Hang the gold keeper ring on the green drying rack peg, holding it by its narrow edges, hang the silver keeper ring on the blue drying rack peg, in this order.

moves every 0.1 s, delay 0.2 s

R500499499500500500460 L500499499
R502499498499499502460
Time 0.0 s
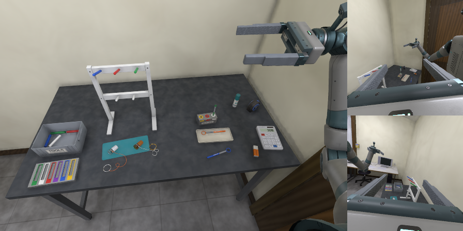C549 R545562362401507508507491599128e621621301 L415556288584507554555489417128e364631223

R504498496499498504460
R508497493497495508472
R512496490494492513500
R516494488492489518500
R519493487490488521500
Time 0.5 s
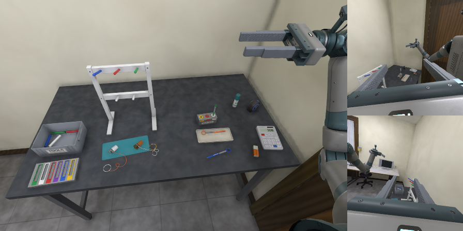C549 R548561360400498502502496600061e620623300 L415556288584507554555489417128e364631223

R520490486489488522500
R520488486488489523500
R519486486487490523500
R518483487486491523500
R516481488485493522500
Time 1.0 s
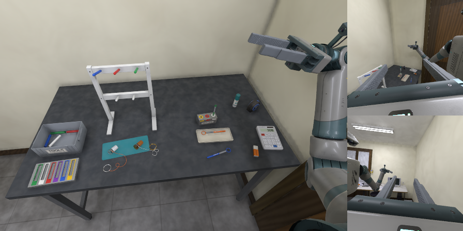C549 R555557355406467490486511598061e612632297 L415556288584507554555489417128e364631223

R513478488484495522500
R510476490482496521500
R507474491481498521500
R502473493480500520500
R497473495478502518500
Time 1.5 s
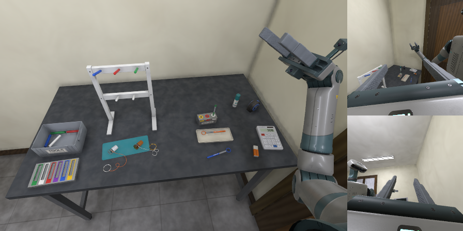C549 R559549352419442495476526593061e605641290 L415556288584507554555489417128e364631223

R491474497477503516500
R484476499476504514500
R476480502475506511500
R467486504475508509500
R458497506476508504500
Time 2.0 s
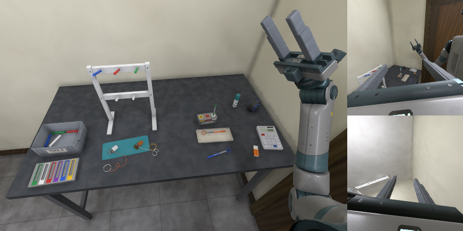C549 R555540352433429519472549582061e603647278 L415556288584507554555489417128e364631223

R450510507478508499500
R444525508481507494500
R440539508485507489500
R440551507489506485500
R442560506493505481500
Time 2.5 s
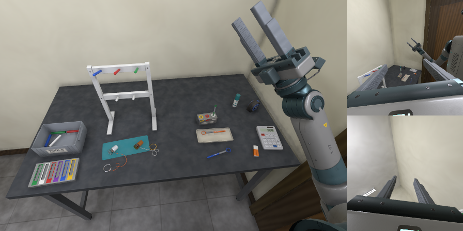C549 R532546356435441547482573566061e625635274 L415556288584507554555489417128e364631224

R445566504497504478500
R448571502500502477500
R452573500502501476500
R455576499504500475500
R459577498506499473500
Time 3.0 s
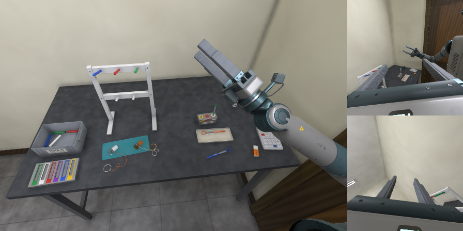C549 R512569357425459552503577564061e635620284 L415556288584507554555489417128e364631223

R462579497507498472500
R466579497507497472500
R470579497507497472500
R474579498508496472500
R477579499508495472500
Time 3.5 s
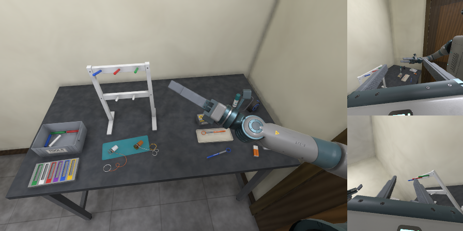C549 R496603356413486548530562572061e634613294 L415556288584507555555489417128e364631223

R479579500508494472500
R481579501508493473500
R483580503508493473500
R484582504508492474500
R486583506509491474500
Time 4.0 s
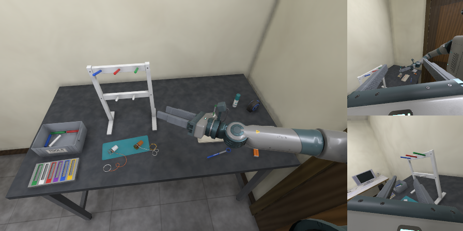C549 R487635357410514541543539581061e629606307 L415556288584507555555489417128e364631223

R488584507509490475500
R490584509509489475500
R492584510509488476500
R493581511508488478500
R495574511507489480500
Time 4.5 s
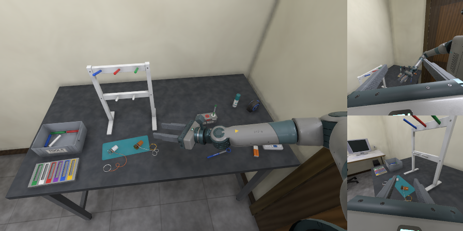C549 R482665360413536532540517590061e616603321 L415556288584507555555489417128e364631223

R496563510506491484500
R498547507505493488500
R499531504503495491500
R500516502 L502499498
hold
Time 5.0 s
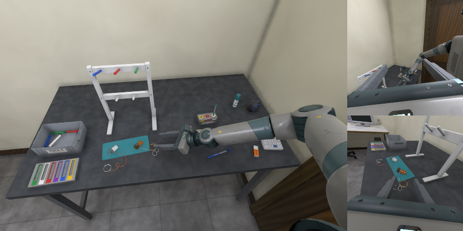C549 R481690364418552525530501595061e603606327 L415556288584507555555489417128e364631223

hold
hold
R501499499
hold
hold
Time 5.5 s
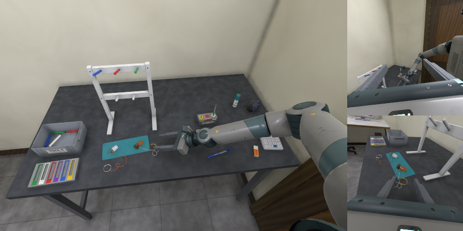C549 R480691364419553525529500596061e601605329 L415556288584507554555489417128e364631223

hold
R502498498
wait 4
R497502500
R493505501
R487510502
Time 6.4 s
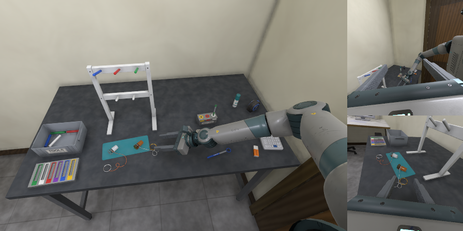C549 R481691364419553525529500596061e601604329 L415556288584507554555489417128e364631223

R483513503
R482517503
R483518503
R487518501
R491516502501501501500
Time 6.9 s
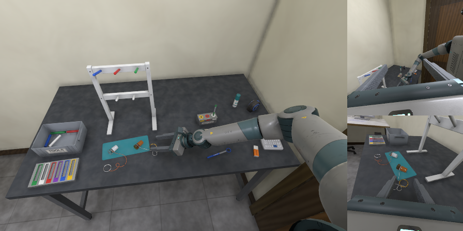C549 R474697365419553524529500596061e595611328 L415556288584507554555489417128e364631223

R496513500
R499509500
hold
hold
hold
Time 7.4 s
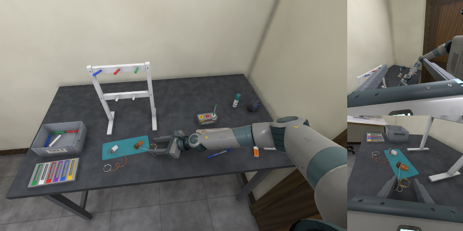C549 R472702366419552525530500596061e592617324 L415556288584507554555489417128e364631223

R501501499500500499500
hold
hold
hold
hold
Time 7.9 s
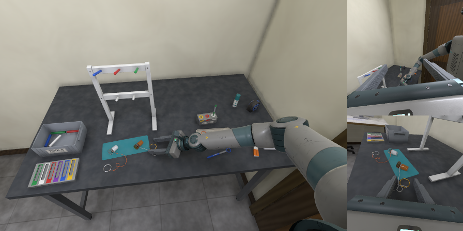C549 R472702366419553525530500596061e592617325 L415556288584507554555489417128e364631223

R501501499500500500460
R501501499500500500460
R501501499500500500460
R500501499500500500463
hold
hold
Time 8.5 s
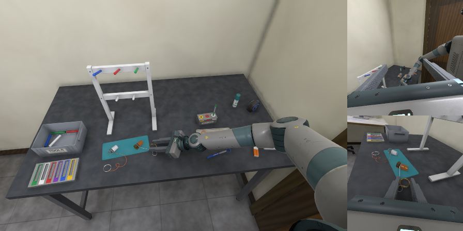C549 R472702366419553525530500596036e592617325 L415556288584507554555489417128e364631223

hold
hold
hold
hold
hold
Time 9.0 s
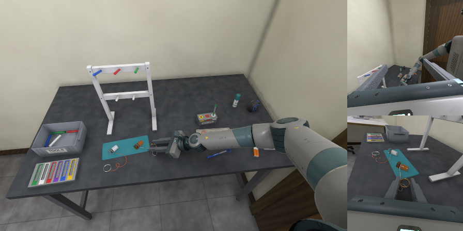C549 R472702366419552525530500596036e592618324 L415556288584507554555489417128e364631223

R499500499501502500500
R497497498503505502500
R493491498504510504500
R489483498504513506500e494500503
R485472499504516507500
R482464499503517508500
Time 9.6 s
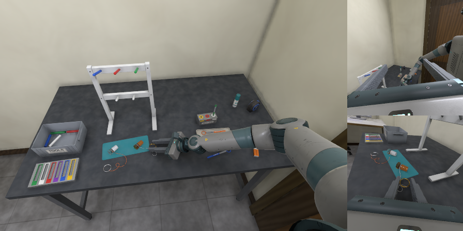C549 R470700365419549534538498593036e591618324 L415556288584507554555489417128e364631223

R480457499503517507500
R479450500502517506500
R477443501502517506500
R477438501502518505500
R478434503502518505500
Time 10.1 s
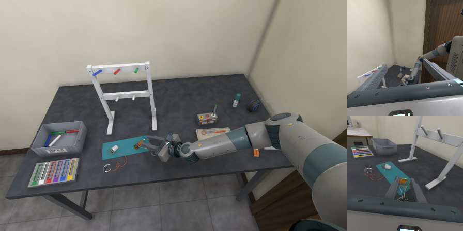C549 R462683366425540553558500581036e586614329 L415556288584507554555489417128e364631223

R479430503502518504500
R482427506503518504500e469486515
R485426506503517504500e467485515
R491425509504518504500e467484514
R496426510504518504500
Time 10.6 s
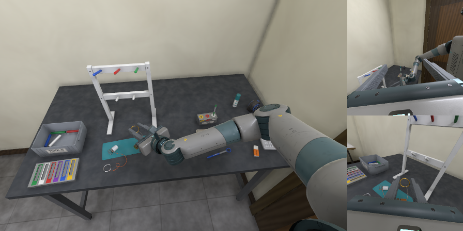C549 R453655368439534571576501565036e575609334 L415556288584507554555489417128e364631223

R502426513505518503500
R507429515505518503500
R512432516506518503500
R515436517507518503500
R518441517508518503500
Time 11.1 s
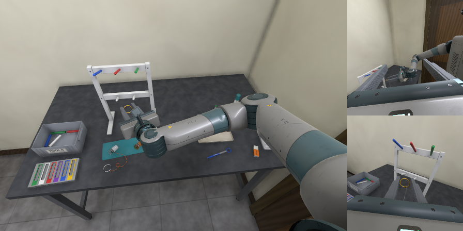C549 R453627373456527586589502545036e564603339 L415556288584507554555489417128e364631223

R518446518508518502500
R518453517509518502500e475485506
R517460516509518501500e474486505
R515470513507515500500
R512477509505511499500
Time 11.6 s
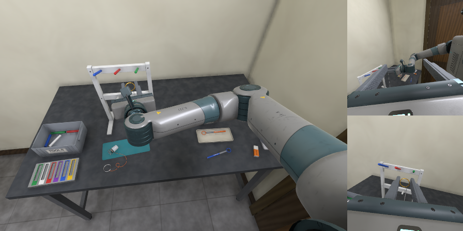C549 R460606380478516596597501522036e555597342 L415556288584507555555489417128e364631223

R508486505502507499500
R505492502
hold
hold
hold
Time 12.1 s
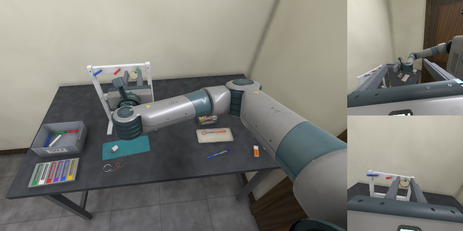C549 R463601383488513598599499512036e552594342 L415556288584507554555489417128e364631223

hold
hold
hold
hold
hold
